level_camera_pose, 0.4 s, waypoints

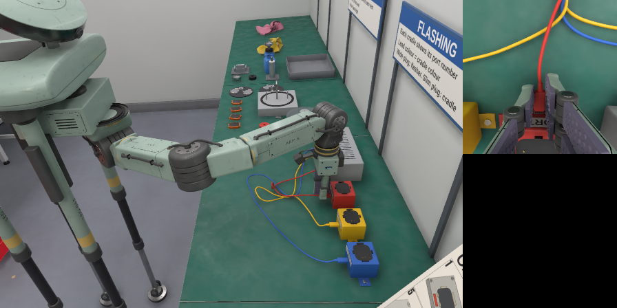R 203 685 760, -1 100 1, 3 -1 100, 11. Base. Camera 1525, -5 57 82, 100 9 0
R551671440499600501503499600011 B500500500

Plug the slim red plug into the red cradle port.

R553671440500600501503499600006
